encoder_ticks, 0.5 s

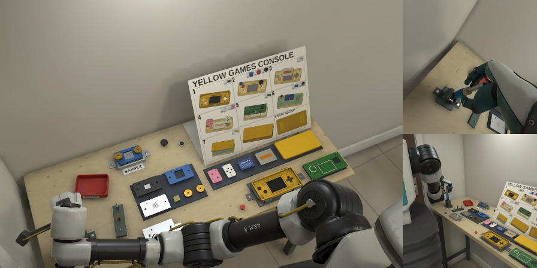R joints 39 12 69 -25 -93 64, 564 -427 938, 0 0 -100, 26 -97 0, 25, tips 15 27 124, 24 67 125, 6 67 125, -10 40 66, -21 39 59. Torso joints 381. Base. Camera 361 111 1993, -16 -57 -80, -97 22 4
2497,2183,2833,1761,989,2778,25,15,27,124,24,67,125,6,67,125,-10,40,66,-21,39,59,381,0,0,2048

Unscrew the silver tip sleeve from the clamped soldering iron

2497,2183,2832,1761,989,2777,11,15,32,124,24,57,125,6,59,125,-10,40,66,-21,40,59,381,0,0,2048
